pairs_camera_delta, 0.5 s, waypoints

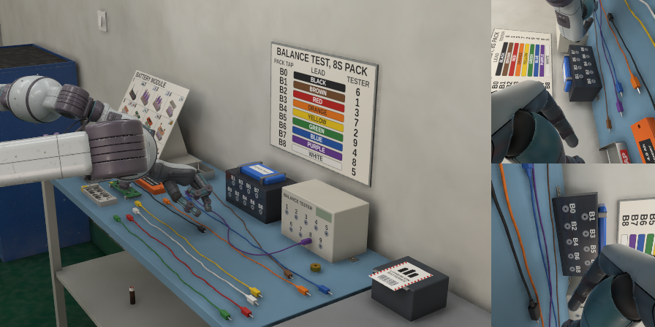R -119 119 1795, 57 75 -33, 75 -31 58, 5, tips 21 40 153, 24 76 155, 9 54 93. L -305 -65 2047, 46 37 80, -85 -8 53, 5, tips 21 -40 153, 24 -76 155, 8 -55 93. Base. Camera 763, 0 -95 -32

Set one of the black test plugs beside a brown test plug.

R: position x=-8 y=+13 z=+16 rotation rx=-0.3 ry=+6.9 rz=+2.1 grip=+1 thumb thumb_x=+0 thumb_y=-1 thumb_z=+0 index index_x=-1 index_y=+0 index_z=+0 middle middle_x=+0 middle_y=+0 middle_z=+0 | L: position x=+2 y=+5 z=+8 rotation rx=+0.1 ry=+0.0 rz=-0.1 grip=-1 thumb thumb_x=+0 thumb_y=+0 thumb_z=+0 index index_x=+0 index_y=+0 index_z=+0 middle middle_x=+0 middle_y=+0 middle_z=+1 | base forward=+0 left=+0 turn_left=+0.0
